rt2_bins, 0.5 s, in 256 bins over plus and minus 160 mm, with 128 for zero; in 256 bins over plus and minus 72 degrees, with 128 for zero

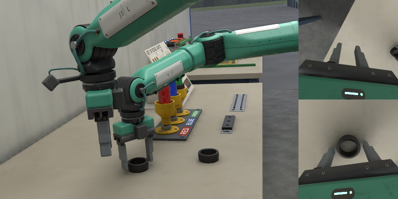R 646 113 24, -1 1 -100, -64 -77 0, 74. L 603 406 181, 0 0 -100, 36 -93 0, 34. Base. Camera 297 1076 442, 29 -93 -23, -96 -28 -8

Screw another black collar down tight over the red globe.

0 128 127 129 128 128 129 128 128 128 128 128 128 128 176 128 128 128
